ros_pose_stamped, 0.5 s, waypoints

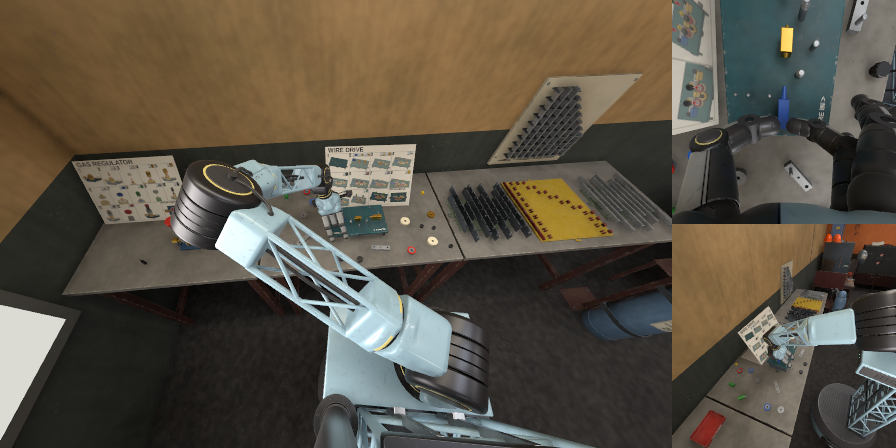R 607 248 937, 3 -26 -96, -99 -16 2, 6, tips 0 -17 158, 30 96 176, 0 13 160, -30 96 176. Base. Camera 11 209 1771, 56 4 -83, 7 -100 0
pose: {position: {x: 0.6070, y: 0.2479, z: 0.9367}, orientation: {x: 0.756, y: -0.641, z: 0.096, w: 0.091}}
gripper: {position: 0.0064}
thumb: {thumb_x: 0.0000, thumb_y: -0.0169, thumb_z: 0.1582}
index: {index_x: 0.0303, index_y: 0.0956, index_z: 0.1758}
middle: {middle_x: 0.0000, middle_y: 0.0129, middle_z: 0.1603}
ring: {ring_x: -0.0303, ring_y: 0.0960, ring_z: 0.1757}
base: {forward: 0.0000, left: 0.0000, turn_left: 0.000}

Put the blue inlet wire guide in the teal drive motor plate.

pose: {position: {x: 0.6063, y: 0.2473, z: 0.9390}, orientation: {x: 0.756, y: -0.641, z: 0.096, w: 0.092}}
gripper: {position: 0.0130}
thumb: {thumb_x: 0.0000, thumb_y: -0.0212, thumb_z: 0.1582}
index: {index_x: 0.0303, index_y: 0.0969, index_z: 0.1754}
middle: {middle_x: 0.0000, middle_y: 0.0170, middle_z: 0.1603}
ring: {ring_x: -0.0303, ring_y: 0.0966, ring_z: 0.1748}
